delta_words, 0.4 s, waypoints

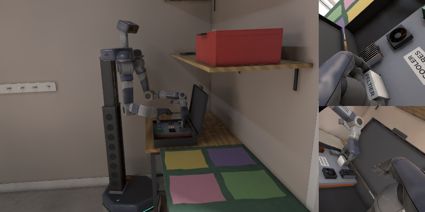R 11 519 1647, 35 85 40, 55 -53 64, 96, tips 15 -12 123, 21 106 124, 4 106 125, -13 107 122, -28 104 102. L 173 656 1955, -1 100 -1, -6 1 100, 34, tips 15 -13 124, 16 -78 125, 7 -45 62, -10 -43 56, -22 -42 51. Base. Camera 721, -1 25 97, 100 4 0

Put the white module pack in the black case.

R right 0 tipaway 0 L down 8 tipleft 1 close 15t501486498i501513498m500500500r500501501l501501500 B500499500
